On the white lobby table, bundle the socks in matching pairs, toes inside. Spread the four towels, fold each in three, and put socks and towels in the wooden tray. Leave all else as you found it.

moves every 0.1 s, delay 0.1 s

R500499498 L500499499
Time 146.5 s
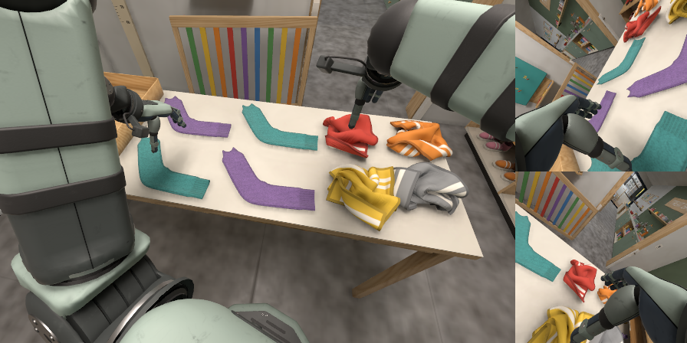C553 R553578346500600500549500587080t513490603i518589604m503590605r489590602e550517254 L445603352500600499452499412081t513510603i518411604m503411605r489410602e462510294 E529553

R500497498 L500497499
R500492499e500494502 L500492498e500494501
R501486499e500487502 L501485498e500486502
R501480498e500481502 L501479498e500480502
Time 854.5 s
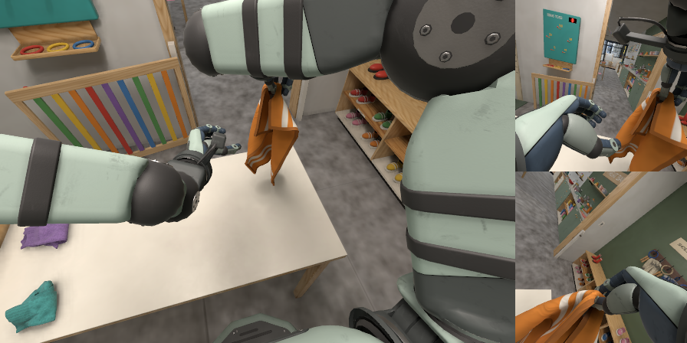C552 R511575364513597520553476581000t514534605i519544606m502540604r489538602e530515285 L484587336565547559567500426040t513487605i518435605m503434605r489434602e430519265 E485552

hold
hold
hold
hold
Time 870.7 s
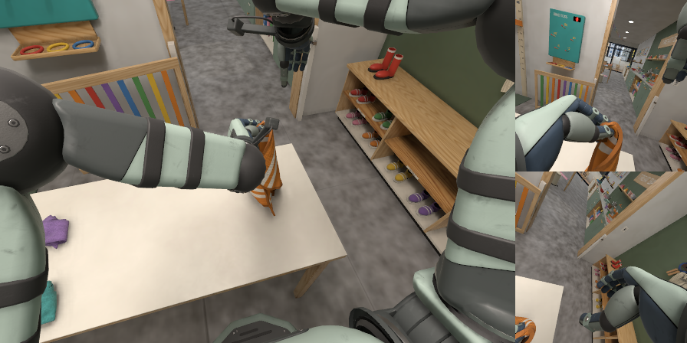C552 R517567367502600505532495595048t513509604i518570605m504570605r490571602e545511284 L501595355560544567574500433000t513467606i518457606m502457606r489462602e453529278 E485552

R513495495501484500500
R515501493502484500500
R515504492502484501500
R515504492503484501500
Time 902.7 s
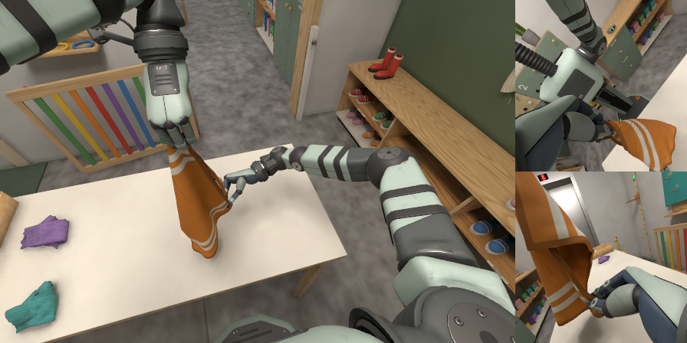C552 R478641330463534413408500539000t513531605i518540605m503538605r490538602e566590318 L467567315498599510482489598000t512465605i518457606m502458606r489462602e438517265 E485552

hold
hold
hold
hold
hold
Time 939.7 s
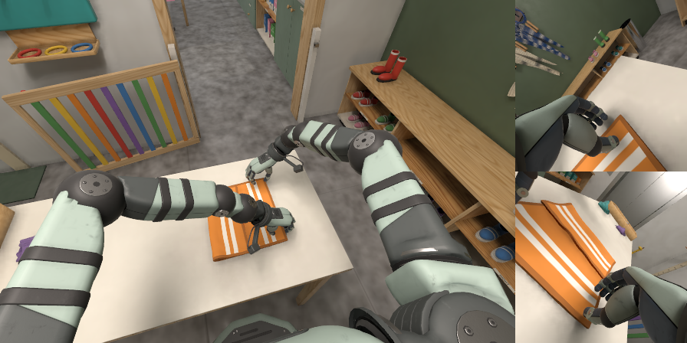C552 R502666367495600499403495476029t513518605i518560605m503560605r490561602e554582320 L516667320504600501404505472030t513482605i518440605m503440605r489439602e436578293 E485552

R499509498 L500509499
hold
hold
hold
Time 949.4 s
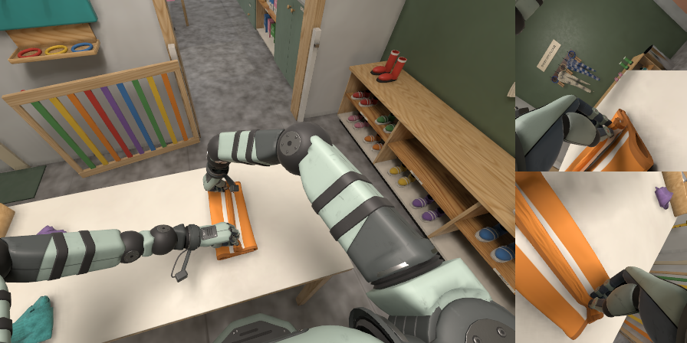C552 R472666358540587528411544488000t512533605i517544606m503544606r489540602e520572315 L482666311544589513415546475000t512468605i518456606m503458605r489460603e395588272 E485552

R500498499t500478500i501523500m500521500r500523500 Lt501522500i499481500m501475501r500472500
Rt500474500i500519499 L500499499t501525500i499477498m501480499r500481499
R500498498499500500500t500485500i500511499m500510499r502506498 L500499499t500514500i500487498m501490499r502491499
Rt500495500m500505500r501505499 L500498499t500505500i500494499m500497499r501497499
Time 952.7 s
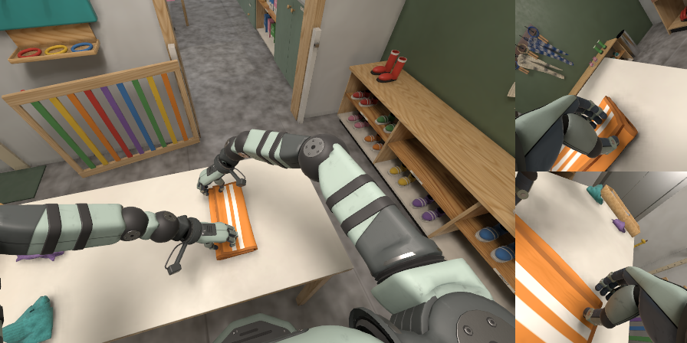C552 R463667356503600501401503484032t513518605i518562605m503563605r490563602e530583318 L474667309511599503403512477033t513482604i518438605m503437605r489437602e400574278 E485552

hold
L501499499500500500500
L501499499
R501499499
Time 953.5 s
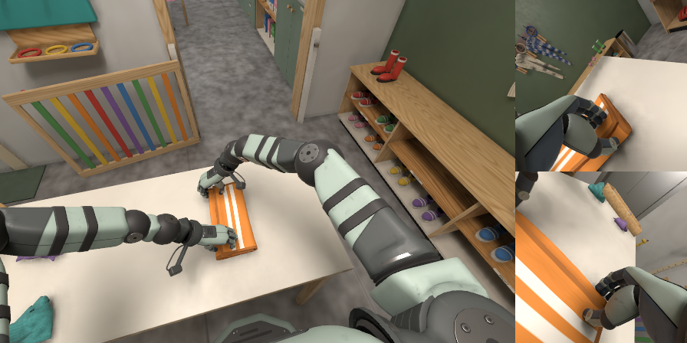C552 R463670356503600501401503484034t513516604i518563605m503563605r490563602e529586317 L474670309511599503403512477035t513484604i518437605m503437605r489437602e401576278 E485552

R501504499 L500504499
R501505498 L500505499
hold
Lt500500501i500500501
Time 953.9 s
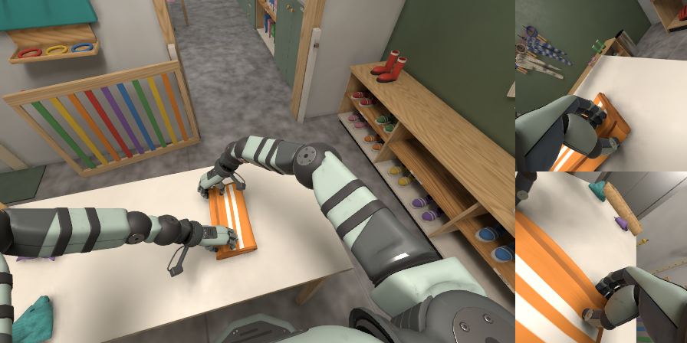C552 R463671356503600501401503484035t513515604i518563605m503563605r490563602e528587317 L474672309512599503403512477034t513484604i518437605m503438605r489437602e401577279 E485552

hold
Lm500499501
Rt500502500i500498500m500499500r500498500 L500504499t500499500i500503500m500501501r500502500
R502503499499500501500t500505500i500495500m500495500r500495500 Lt500495500i500506500m500504501r500505500
Rr500495500 Li500507500m500505500r500505500
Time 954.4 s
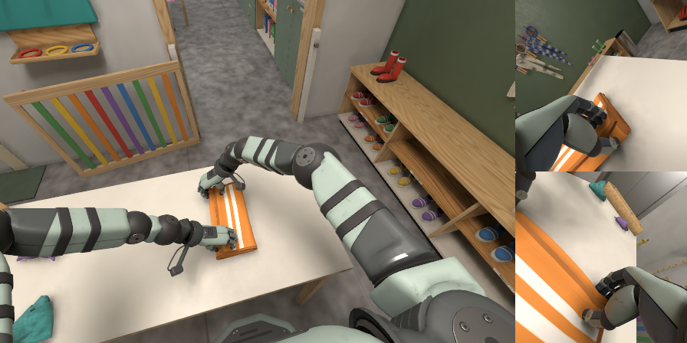C552 R463671357503600501401503484033t513516604i518561605m503562605r490561602e528587318 L474672309512599503403512477032t513483605i518439606m503439606r489438602e401577279 E485552

Ri500495500m500495500r500495500 Lt500495500i500508500m500506500r500505500
Ri500495500m500495500r500494500 L499504499t500495500i500509499m500506500r500506500
Rt500504500i500495500m500495500r500494500 Lt500495500i500509499m500506500r500506500
Ri500495500m500495500r500494500 Lt500495500i500509499m500506500r500506500
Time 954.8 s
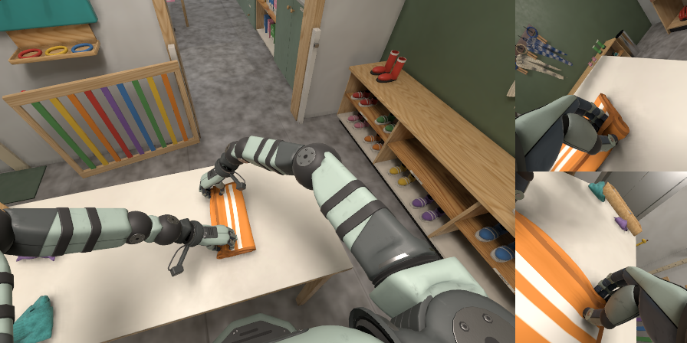C552 R463671357503600501401503484026t513517604i518556605m503556605r490556602e528587318 L474672309512599503403512477022t512479605i518444606m503444606r489444602e401577279 E485552

Rt500505500i500494500m500495500r500494500 Lt500495500m500506500r500506500
Rt499500500i500494500m500495500r500494500 Lt501494499i500502499m500506499r500506500
Ri500494500m500495500r500494500 Lt501493499m500506499r500506500
Ri500493500m500494500r500494500 Lm500506499r500506499
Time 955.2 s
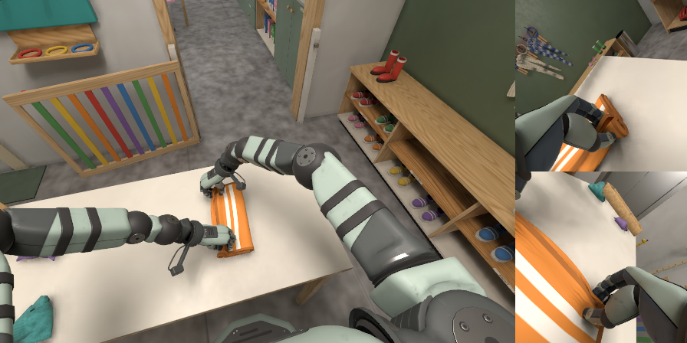C552 R463671357502600501401502484022t513516605i518550606m503551606r490548603e528587318 L475672310512599503403513477014t512474605i518448606m503449606r489451603e401577279 E485552

Ri500492499m500494499r500494499 Lt501494500m500501500r500507499
Rt500502500i500492499m500493499r500494499 Lt501494499i500503500m500503499r500502499
Ri500492498m500493499r500494500 Lt502483494i499510497m501507497r500501500
R502504499i499492498 Lt504472488i499516494m501511496r501501500
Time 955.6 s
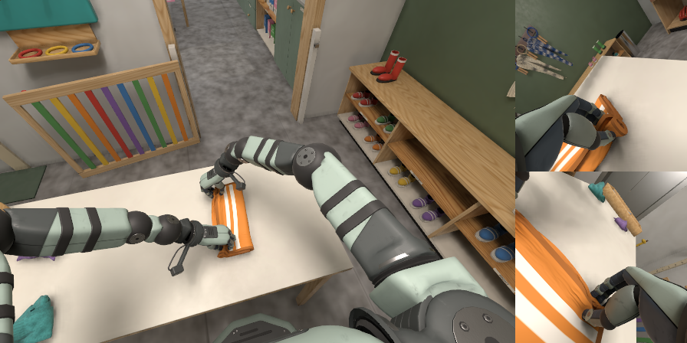C552 R463671356502600501401502484018t513515605i518545606m503546606r489542602e528587318 L475672310512599504403513477012t512473605i518448606m503449606r489455602e401577279 E485552

Rm500494499 Lt504470485i499518492m501512495
Rt500505499i499498499m500497499 Li499516493
Rt501517497i499492497m501496498
Rt502528493i498486494m501493496 Lt504474487
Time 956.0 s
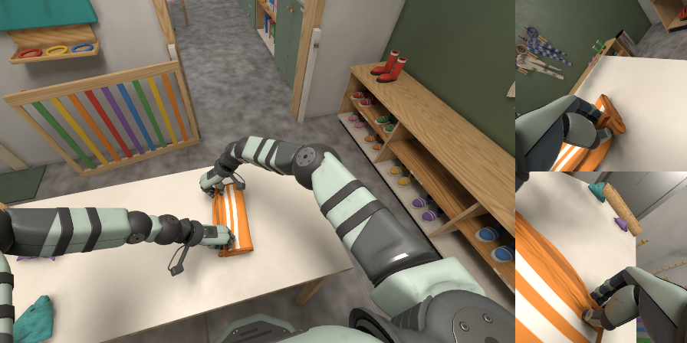C552 R463671356502600501401502484015t512515604i518543606m503542606r489538603e528587318 L475672310512599504403513477005t512468604i516450605m504450606r490455603e401577279 E485552

Rt503535489i498481491m501491495 Lr500502499
Rt504534488m501489495 Li502516494
Rt503531488i497483491
Rm501489494
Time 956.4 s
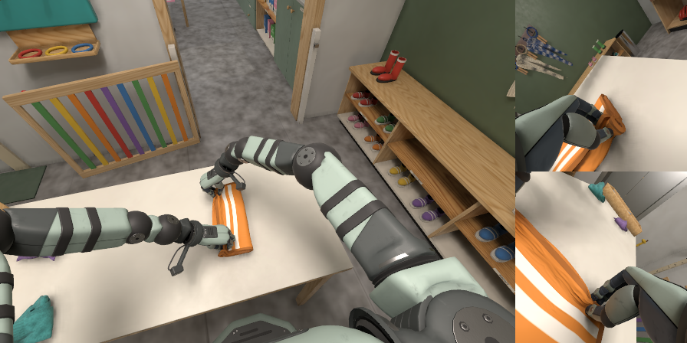C552 R463671356502600500401502484005t512523604i517540605m502540606r489539603e528587318 L474672310512599504403512477005t513468604i519451605m504450606r489455603e401577279 E485552

Rt504531488m503489495 Li498516493m500511495
Lt503473486r500502500
Rm501488494
Rt504531487
Lr500502499
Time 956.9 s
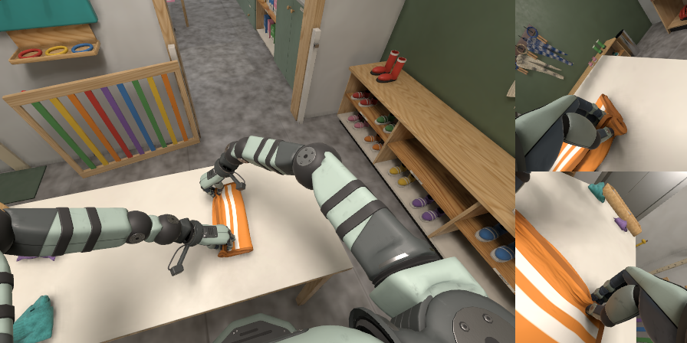C552 R463671356502600501401502484004t512523604i518540605m503540606r489539603e528587318 L474672310512599504403512477005t513468604i519452605m503451605r489456603e401577279 E485552

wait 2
R502501499 L499501498
R503498499 L500498498
R503496500 L501496498
R503493500t504531487 L502493498
R503492499 L502492498
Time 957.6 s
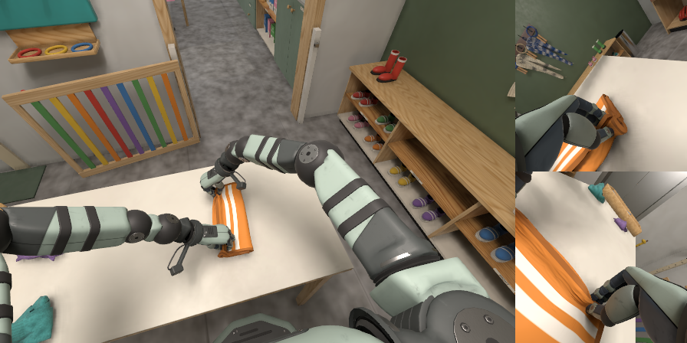C552 R464669356502600500401502484003t512524604i517540605m503541607r489539603e530585318 L475670309511599503403512477004t513468604i519452605m503452605r489456603e401575278 E485552

R503490499 L503491498
R505486499 L505486499
R507481500i497482490 L507482499e499491499
R509478500 L508479499
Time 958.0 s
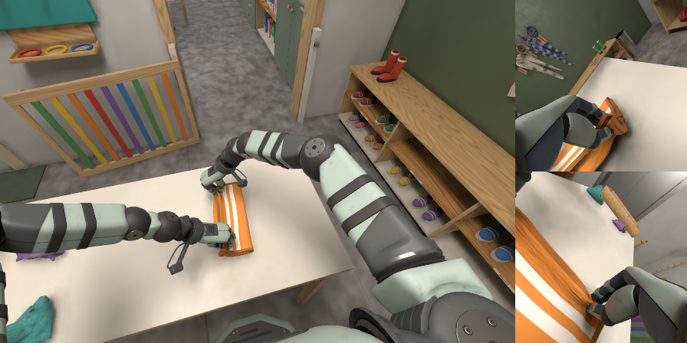C552 R465666356502600500401502484003t512524604i518540605m503541607r489539603e532582319 L476666309511599503403512477004t513468604i519452605m503452605r489456603e401573278 E485552

R509478500e511490503 L508479499
R508479500t504531487e509490503 L509479499
R508479500e508487501 L509479500
R508479500e508486502 L508479500
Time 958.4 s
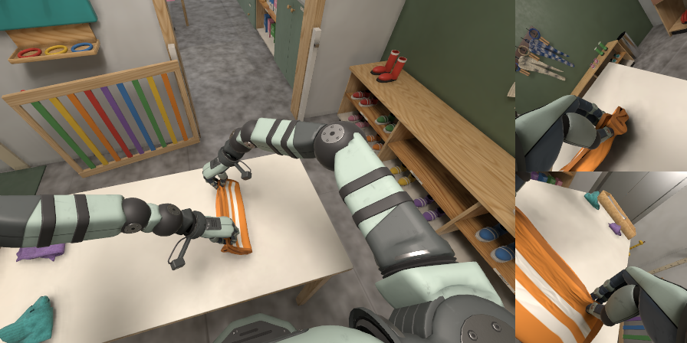C552 R468656356502600500401502484003t513524604i518540605m503541607r489539603e538574320 L479657309511599503403512477004t513468604i519452605m503452605r489456603e401566278 E485552

R507478499e507487500 L507479499
R503474497e506485500 L503475496500500501500
R498469495e503483499 L499469494
R495467493500499501500 L496467492500499501500
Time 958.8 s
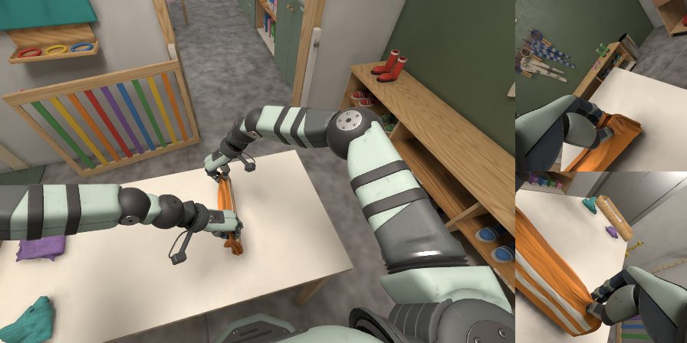C552 R470647356502600500401502484003t513525604i518540605m503541607r489539603e542569320 L481648309511599503403511477004t513468604i519452605m503452605r489456603e402561277 E485552

R495466492 L495467492499499501500
R495467493 L496467493499499502500
R496467494500499501500 L496468493
R496467494 L496468493
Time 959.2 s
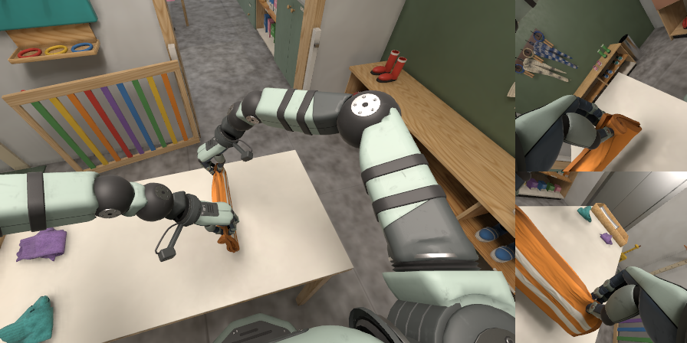C552 R468634354501600500401501484003t513525604i518540605m503541607r489539603e544560319 L479634307509600502403509476004t513468604i519452605m503452605r489456603e399551272 E485552

R496469493 L496469493500500501500
R497480495 L498481495
L499493498
R500499500
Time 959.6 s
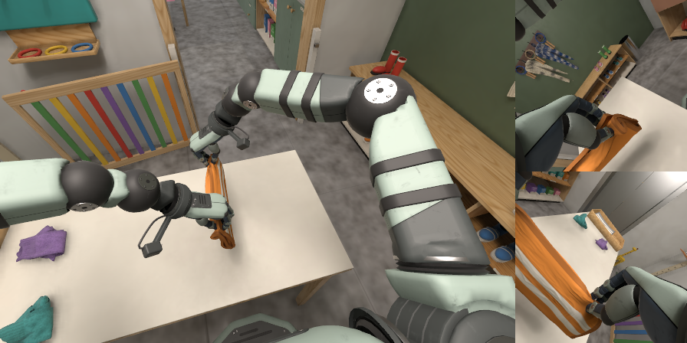C552 R466622352500600500401500483003t513525604i518540605m503541607r489539603e544554318 L478623305507600503403508475004t513468604i519452605m503452605r489456603e398543266 E485552

L501500500
Le500504502
hold
hold
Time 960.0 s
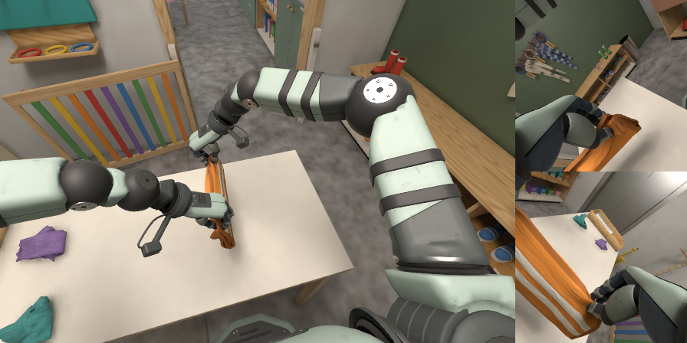C552 R466622351500600500402500483003t513525604i518540605m503541607r489539603e544554317 L478623305507600502403508475004t513468604i519452605m503452605r489456603e398543265 E485552

hold
hold
B500503500
B500508500
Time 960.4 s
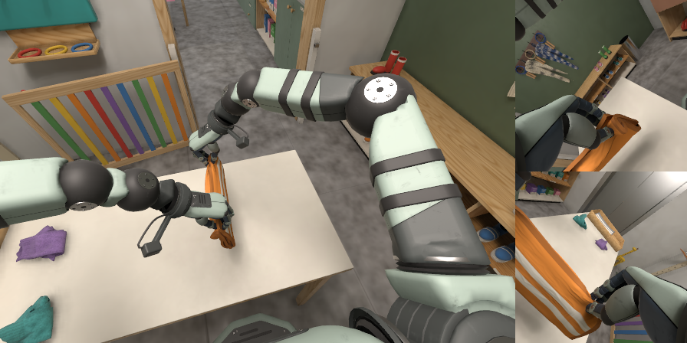C552 R466622352500600500401500483003t513525604i518540605m503541607r489539603e544554318 L478623305507600502403508475004t513468604i519452605m503452605r489456603e397543265 E485552

B499515500
B498521500
L497499497500500500500 B498527501
B498532501
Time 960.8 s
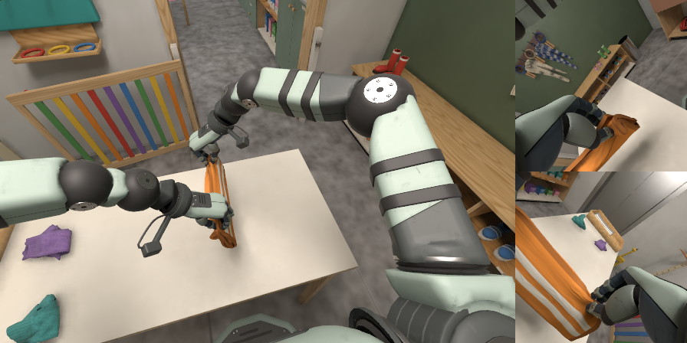C553 R466622351500600500401500483003t513525604i518540605m503541607r489539603e543554317 L477623305507600502403507475004t513468604i519452605m503452605r489456603e397543265 E485552

B498537500
B498542500
B497547501
B497551501
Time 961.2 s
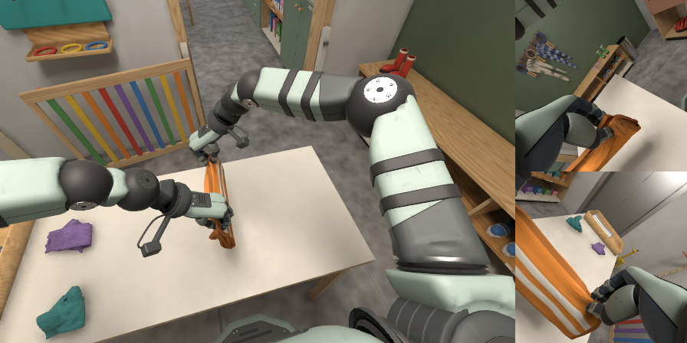C552 R466622351500600500402500483003t513525604i518540605m503541607r489539603e543554318 L477622305507600502403507475004t513468604i519452605m503452605r489456603e397543265 E485552

B496555500
B496560500
B496562501
B496565501
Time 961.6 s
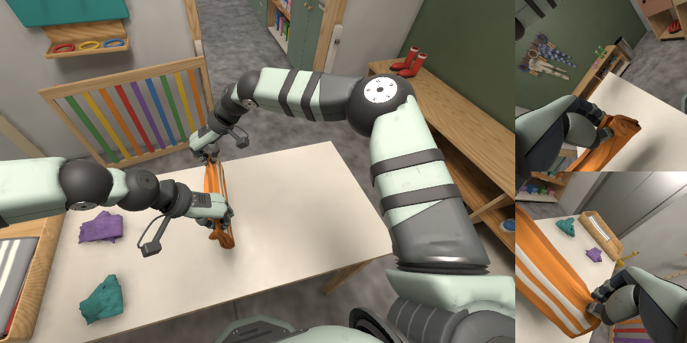C552 R466622351500600500401500483003t513525604i518540605m503541607r489539603e544554318 L477623305507600502403507475004t513468604i519452605m503452605r489456603e397543265 E485552

B496567501
B496569501
B496571501
B495571501
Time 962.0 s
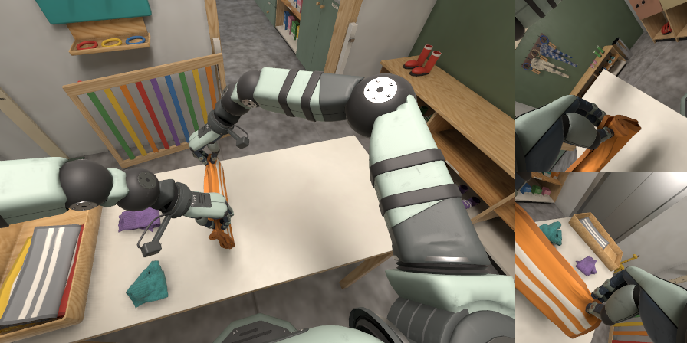C552 R466622351500600500402500483003t513525604i518540605m503541607r489539603e544554318 L477623305507600502403507475004t513468604i519452605m503452605r489456603e397543265 E485552

B495571501
B496569501
B496569501
B496568500
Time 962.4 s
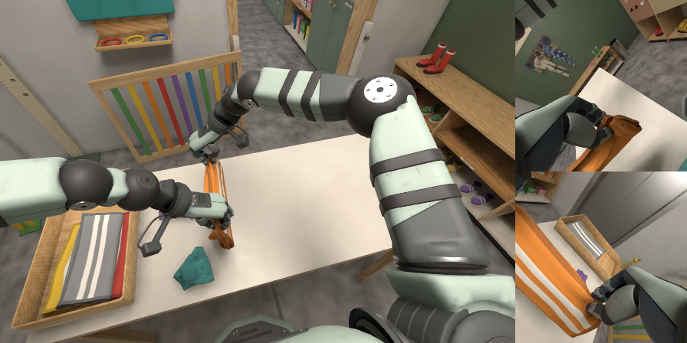C552 R466622352500600500402500483003t513525604i518540605m503541607r489539603e545554318 L478622305507600502403507475004t513468604i519452605m503452605r489456603e398543266 E485552

B496566500
B496562501
B496559501
B496556501
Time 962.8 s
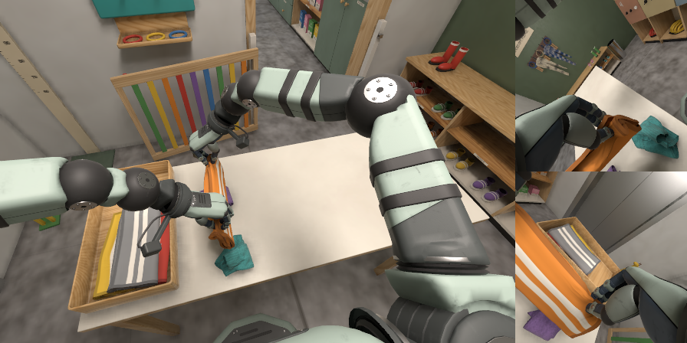C552 R466622352500600500402500483003t513525604i518540605m503541607r489539603e545554318 L478623305507600502403508475004t513468604i519452605m503452605r489456603e398543266 E485552

B497553500
B497548501
B497544501
B498539500
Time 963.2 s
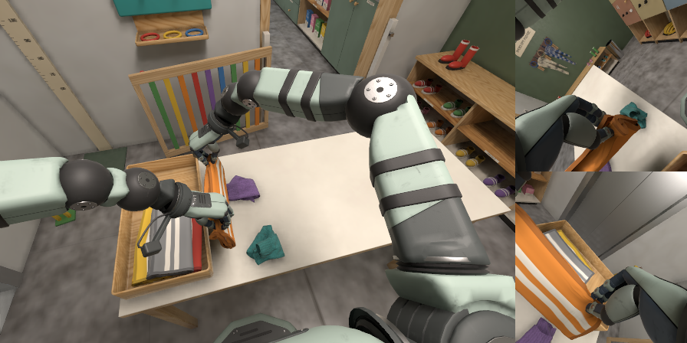C552 R466622352500600500401500483003t513525604i518540605m503541607r489539603e545554318 L478622305507600502403508475004t513468604i519452605m503452605r489456603e398543266 E485552

B498533500
B498528500
B498523500
B499516500
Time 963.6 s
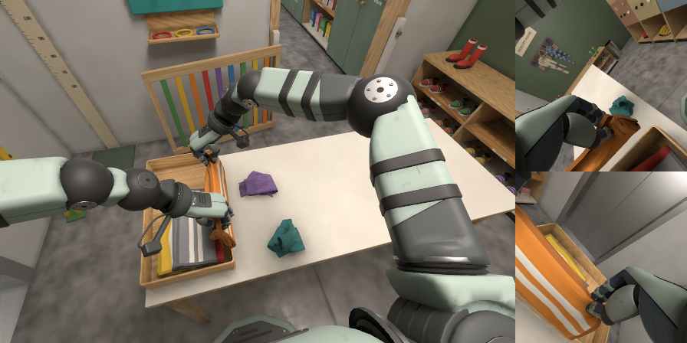C552 R466622352500600500401500483003t513525604i518540605m503541607r489539603e545554318 L478623305507600502403507475004t513468604i519452605m503452605r489456603e398543266 E485552

B500510501
hold
hold
hold
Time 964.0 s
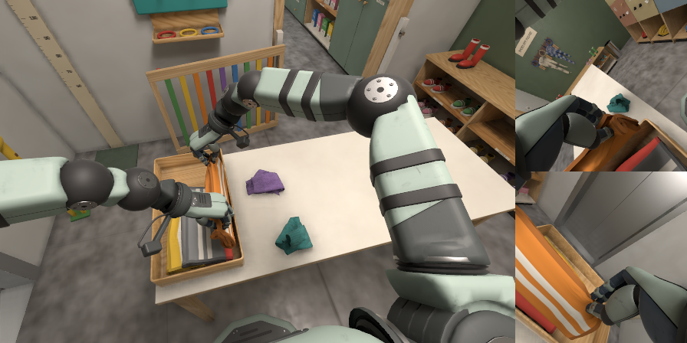C552 R466622352500600500401500483003t513525604i518540605m503541607r489539603e545554318 L478623305507600502403508475004t513468604i519452605m503452605r489456603e399543266 E485552

hold
hold
hold
hold
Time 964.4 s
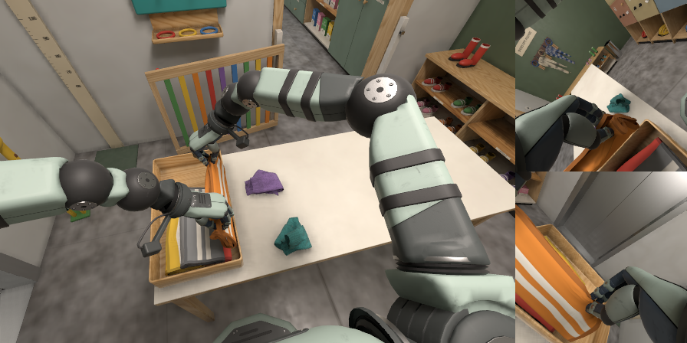C552 R466622352500600500401500483003t513525604i518540605m503541607r489539603e544554318 L477623305507600502403507475004t513468604i519452605m503452605r489456603e397543265 E485552

hold
hold
hold
E507502
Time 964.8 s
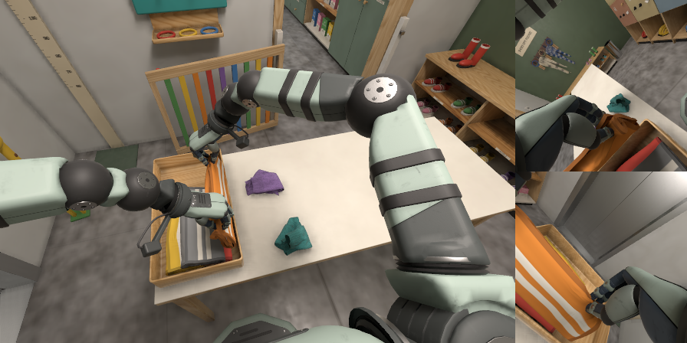C552 R466622352500600500402500483003t513525604i518540605m503541607r489539603e544554318 L477623305507600502403507475004t513468604i519452605m503452605r489456603e398543265 E485552

E528509
E556517
E575522
E572521
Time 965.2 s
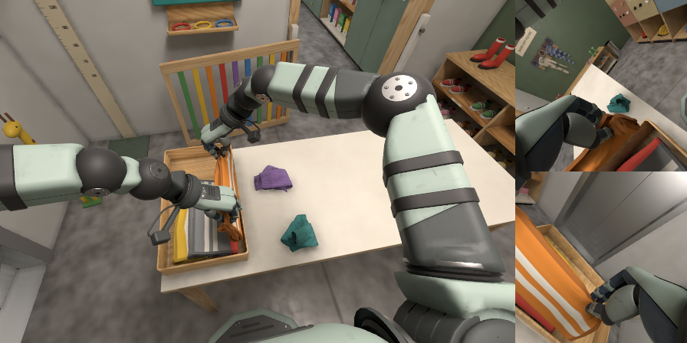C554 R477621354500600500400500492003t513525604i518540605m503541607r489539603e552553314 L484622307507600501402507484004t513468604i519452605m503452605r489456603e401543275 E490554

E549515
hold
hold
hold
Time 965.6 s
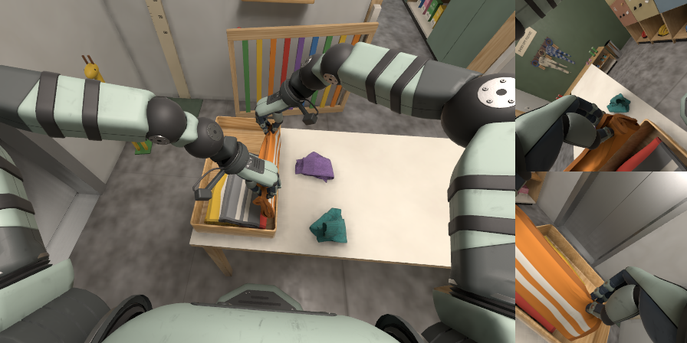C558 R508620357500600500401500516003t513525604i518540605m503541607r489539603e571552299 L503621309507600500401507509004t513468604i519452605m503452605r489456603e415541298 E504558

hold
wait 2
R497502500 L496503500
R494505501500501500500 L493506502500501500500
R493507502 L491507503
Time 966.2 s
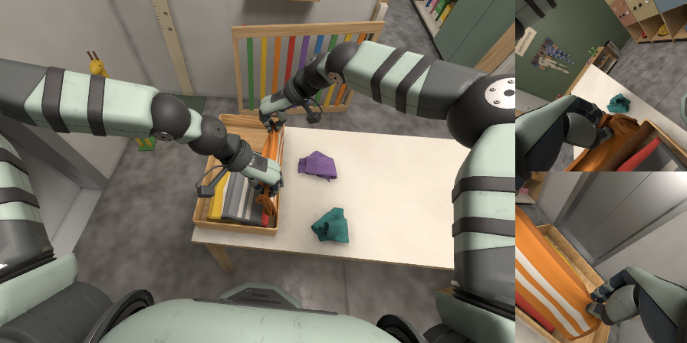C559 R509620357500600500402500517003t513525604i518540605m503541607r489539603e571552299 L504621309507600500401507510004t513468604i519452605m503452605r489456603e415541299 E505558

R493508502 L491508503
R496512501 L495512501
R499516499 L499516499
R501518499 L501518499
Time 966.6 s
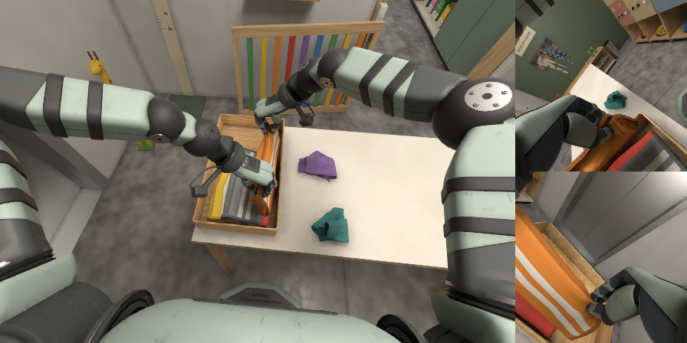C559 R506624358500600500402501518003t513525604i518540605m503541607r489539603e568554300 L501625311507600499401507511004t513468604i519452605m503452605r489456603e414544299 E505558

R501519499 L501519499
R501519499 L500519499
R500518499 L500518499
R498515499 L499516499
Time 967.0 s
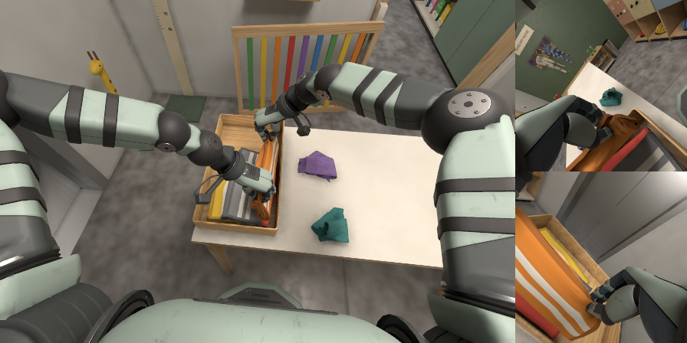C559 R506633358500600500402500518003t513525604i518540605m503541607r489539603e568559301 L500633311507600499401507511004t513468604i519452605m503452605r489456603e415548302 E505558

R497512499501501501500 L497513499
R496511499 L496511499
R496510499500500500500 L496510499
R494510499 L494510499
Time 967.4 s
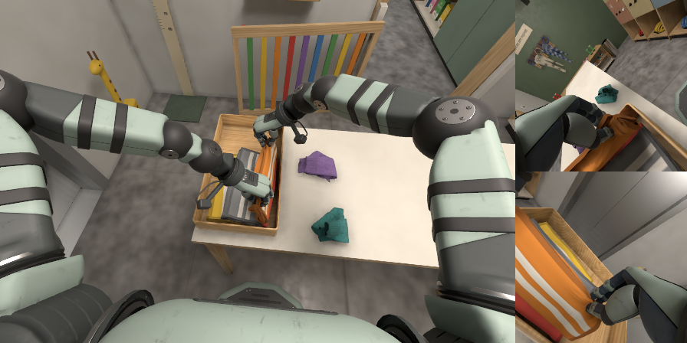C559 R505639358500600501402500519003t513525604i518540605m503541607r489539603e567563302 L499640311507600499401507511004t513468604i519452605m503452605r489456603e415552304 E505558

R492510499 L492510500
R492510500 L491510500
R492509500 L491509499
R492509500 L492509500
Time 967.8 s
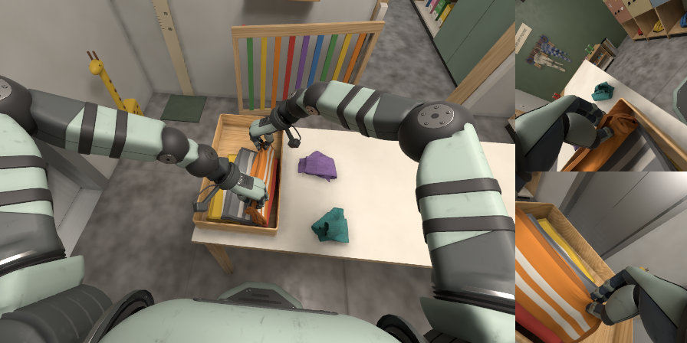C559 R502643359500600500402500519003t513525604i518540605m503541607r489539603e563566303 L496644311507600499401507511004t513468604i519452605m503452605r489456603e414555304 E505558

R491509499 L492509500
R492509499 L492509500
R493508500 L493509499e494509499
R493508500 L493509499
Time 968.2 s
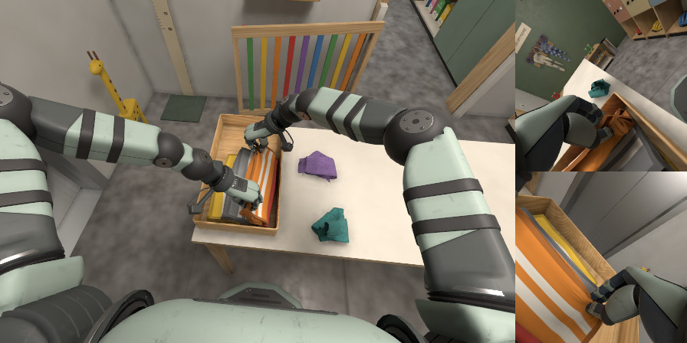C559 R498648359500600500402500519003t513525604i518540605m503541607r489539603e558570304 L492649312507600500401507511004t513468604i519452605m503452605r489456603e411558303 E505558

R494508499 L493508500
R494508499 L493508500
R494507499 L494507500
R496505499 L497504499
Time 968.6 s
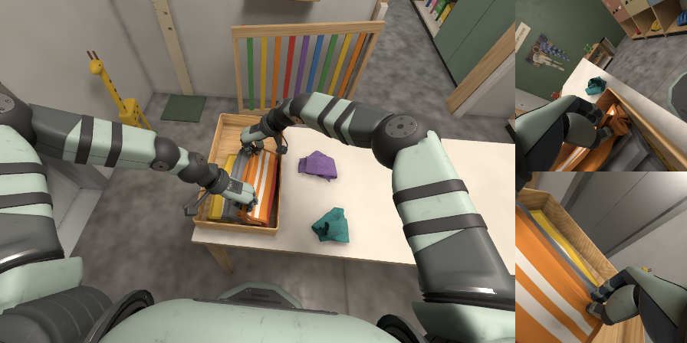C559 R495651360500600500402500519003t513525604i518540605m503541607r489539603e556572304 L489652312507600499401507511004t513468604i519452605m503452605r489456603e410560303 E505558

L499501499
hold
hold
hold
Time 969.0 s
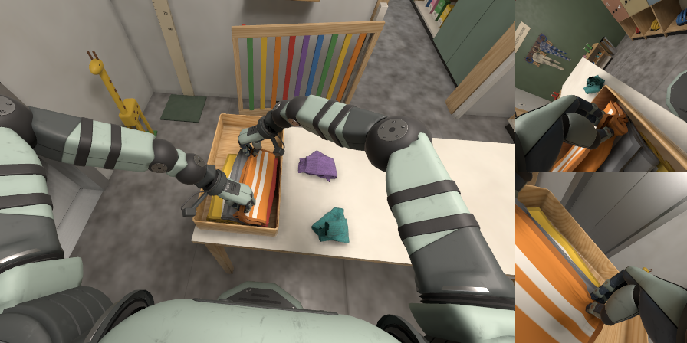C559 R494653360500600500402500518003t513525604i518540605m503541607r489539603e555574304 L488653312507600500401507511004t513468604i519452605m503452605r489456603e409561303 E505558

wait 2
Rt503527489i497486492m501491494r500502500 Lt503477489i498512495m500507497r500499500
R500499499t501512496i499505500m500506498r499511501 L500499499t501494497i498500499m500496500r500490501
R500498499t500492500i500521501m500522499r499522501 Lt500515501i499485501m500486500r500480501
R499498498t500485501i499525501m500526499r499528501 L499499499t500522501i499481500m500482500r500478500
